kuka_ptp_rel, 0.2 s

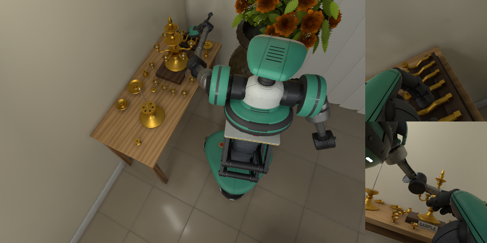R joints -19 29 3 134 113 -73 -60, 249 -59 881, -20 78 -59, 24 62 74, 96, tips 15 -12 123, 21 106 124, 4 106 125, -13 107 122, -28 104 102. L joints 64 32 -37 55 5 -77 92, 701 453 810, 28 4 -96, -20 -97 -10, 23, tips 15 -28 124, 24 -65 125, 6 -66 125, -10 -40 66, -21 -39 60. Torso joints 198. Base. Camera -587 169 2022, 42 17 -89, 20 -97 -9

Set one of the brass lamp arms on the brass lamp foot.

L: PTP_REL {A1 -0.58, A2 -1.39, A3 -0.42, A4 -2.65, A5 -1.01, A6 2.31, A7 1.26}
L: GRIP(23.0)
